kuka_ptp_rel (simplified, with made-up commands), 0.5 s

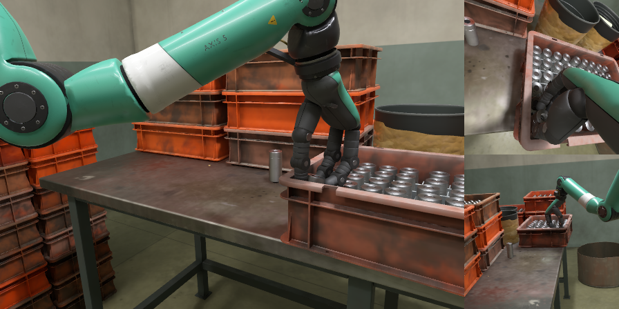R joints 5 26 89 8 -96 -18, 689 -7 117, -28 -6 -96, 92 26 -29, 26, tips 22 31 153, 30 78 154, 6 78 154. Camera 447 -495 289, 20 95 -24, 98 -22 -4

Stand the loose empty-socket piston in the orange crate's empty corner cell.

PTP_REL {A1 0.00, A2 -0.01, A3 -0.05, A4 0.00, A5 0.06, A6 -0.01}
GRIP(35.6)
SET_thumb({thumb_x -0.9, thumb_y -11.2, thumb_z 2.0})
SET_index({index_x 0.9, index_y 10.0, index_z 1.1})
SET_middle({middle_x -0.6, middle_y 10.9, middle_z 1.0})
